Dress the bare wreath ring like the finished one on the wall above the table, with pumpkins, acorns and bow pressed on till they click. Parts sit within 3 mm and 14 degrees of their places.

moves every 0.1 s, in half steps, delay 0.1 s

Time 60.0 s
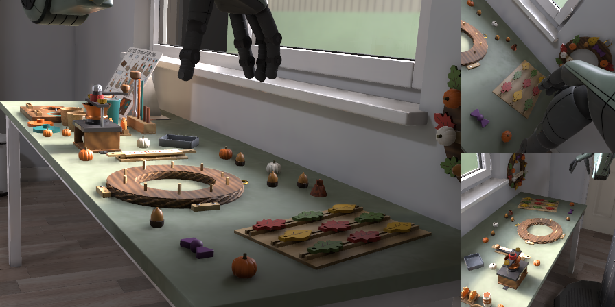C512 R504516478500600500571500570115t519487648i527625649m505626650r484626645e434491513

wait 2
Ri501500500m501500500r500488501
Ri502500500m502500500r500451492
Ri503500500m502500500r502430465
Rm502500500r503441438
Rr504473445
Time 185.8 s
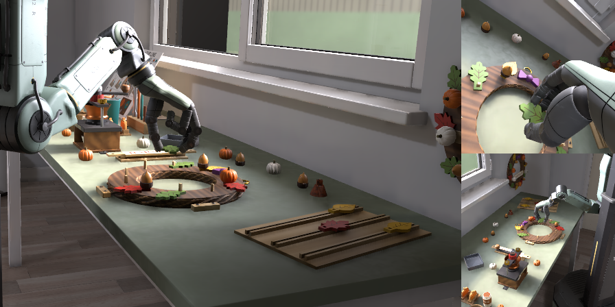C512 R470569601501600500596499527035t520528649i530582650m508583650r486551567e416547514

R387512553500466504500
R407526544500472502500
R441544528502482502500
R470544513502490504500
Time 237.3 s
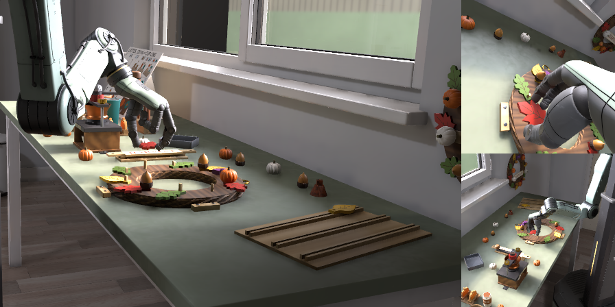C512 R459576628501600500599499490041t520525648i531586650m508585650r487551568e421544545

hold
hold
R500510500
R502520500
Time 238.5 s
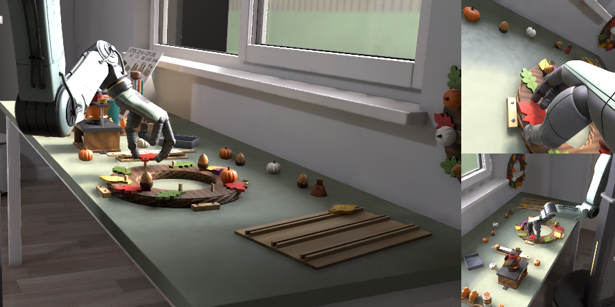C512 R460582628500600501600500491041t520525648i531586650m508585650r487551568e421545543

hold
R500508498t501509499i499495499m500496499
R500516500t500501500i500499500m500499500
R500516500t500501500
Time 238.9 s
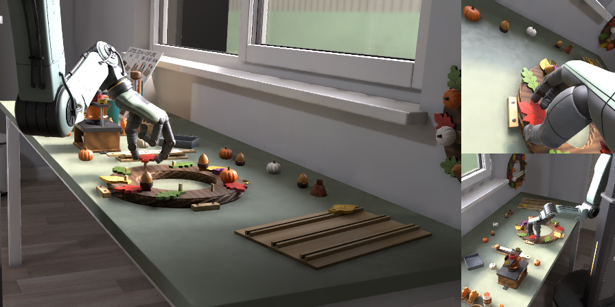C512 R460583628500600500600500491042t520525649i531586650m508585650r487551568e421545543

R500510500t500501500i500499500
R500506500i500499500m500499500
hold
Rt500503500
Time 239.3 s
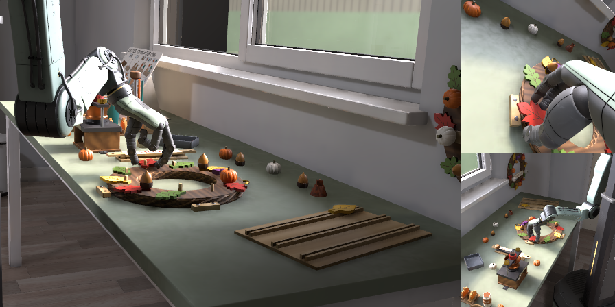C512 R460585628500600501600500491044t520523649i531587650m508585650r487551568e421545543

hold
Rt500502499i500501499m500502499
Rt500499499i500504500m500505500
Rt500498499i500505500m500505500
Rm500504500
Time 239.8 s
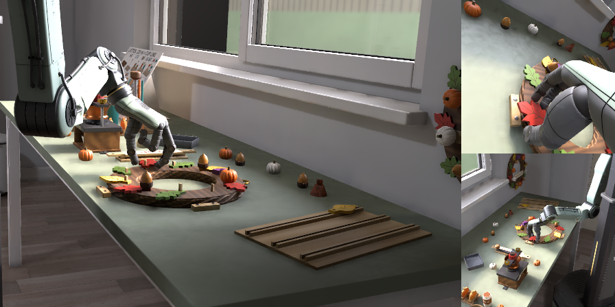C512 R460585628500600501600500491048t520522648i531590650m508589650r487551568e421545543

Ri500503500m500503500
Ri500501500m500501500
Ri500499500m500499500
Ri500499500
hold
R500494500t500498501i500502500m500503500r500499502
R502472500t500497501i500504500m500504500r500499506
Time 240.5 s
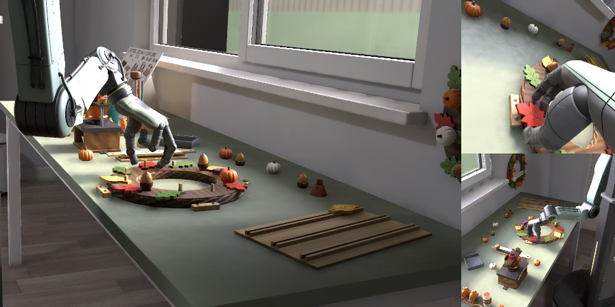C512 R460585628500600501600500491051t520521648i531591650m508591650r487551568e421545543

R510450506498496500500i500503500r500497508
R547454527498482500500t500499500i500501500r500498508
R585470546498470500500r500499506
R607484549496464500500
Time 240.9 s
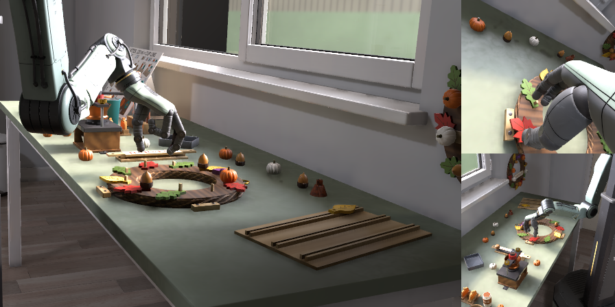C512 R470576634500600499600501503057t519518649i531594650m508594650r487548578e424543548

R615496545496460500500r500500502
R619500537498458498500
R621500527500456498500
R622500515500456498500
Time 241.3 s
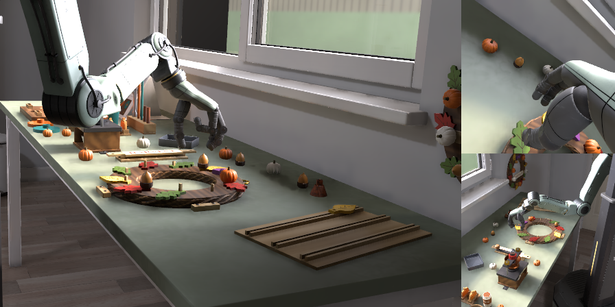C512 R496575642500600495594502535057t519518649i531594650m508594650r487548580e434540555

R622500505500456496500
R624500493500454496500
R622500479500454496500
R615500465502456496500
